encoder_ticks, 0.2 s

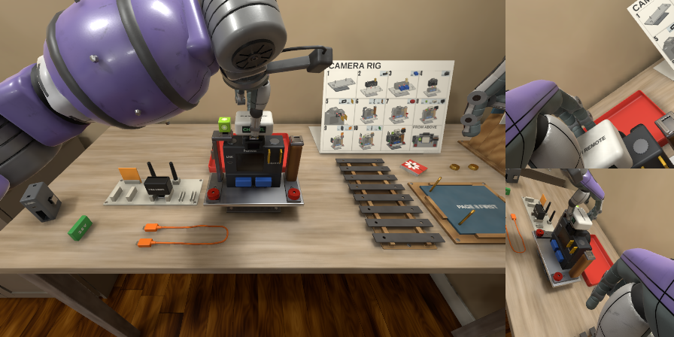R joints 154 83 -83 120 114 -85 4, 387 -272 320, 0 0 -100, 76 64 0, 22, tips 15 21 124, 15 72 125, 6 43 74, -10 40 66. L joints 121 21 -70 106 47 -100 73, 565 -4 248, 19 1 -98, -98 0 -19, 49, tips 15 -14 124, 24 -78 125, 7 -78 125, -10 -42 56. Torso joints 370. Base. Head 0 40. Camera 189 0 439, 77 0 -64, 0 -100 0
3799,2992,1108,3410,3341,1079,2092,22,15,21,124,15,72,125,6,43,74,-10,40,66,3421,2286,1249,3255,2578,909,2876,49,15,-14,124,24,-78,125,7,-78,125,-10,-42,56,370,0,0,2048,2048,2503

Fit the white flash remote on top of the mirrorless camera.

3799,2992,1108,3409,3341,1079,2091,22,15,21,124,16,73,125,6,43,74,-10,40,66,3421,2284,1248,3247,2578,913,2871,35,17,-44,117,23,-63,122,6,-62,121,-10,-42,57,370,0,0,2048,2048,2503
